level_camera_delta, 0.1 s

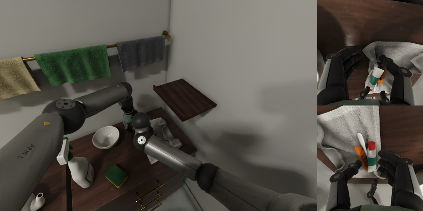R -67 642 420, 3 97 25, -93 12 -35, 40, tips 0 -30 145, 23 28 147, 0 28 147, -23 28 147. L -153 659 527, 8 99 6, 87 -10 48, 43, tips 0 31 145, 23 -30 146, 0 -30 146, -23 -30 146. Base. Head -8 42. Camera 706, 0 67 74, 100 0 0

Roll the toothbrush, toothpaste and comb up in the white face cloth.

R498519505497502497499t500500500i500501500m500500500r500500500 L499513502500500500501t500500500i500500500m500500500r500500500
